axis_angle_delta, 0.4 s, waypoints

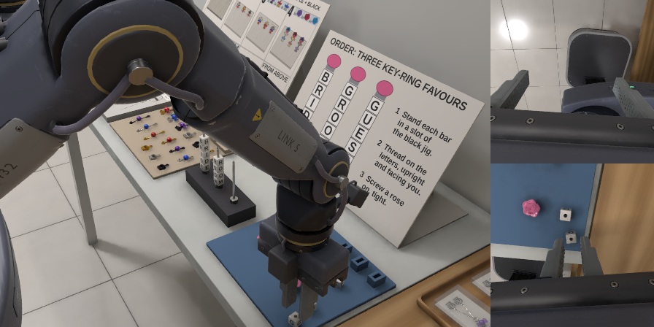R 511 -224 47, 0 0 -100, 30 -95 0, 20. L 262 216 230, 0 0 -100, 0 -100 0, 110. Base. Camera 230 -654 615, 35 75 -56, 91 -42 0

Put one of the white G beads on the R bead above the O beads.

right position: 0.0 0.2 -2.4; rotation: -0.40 -0.35 0.85 0.7
base: 0.0 0.0 0.0
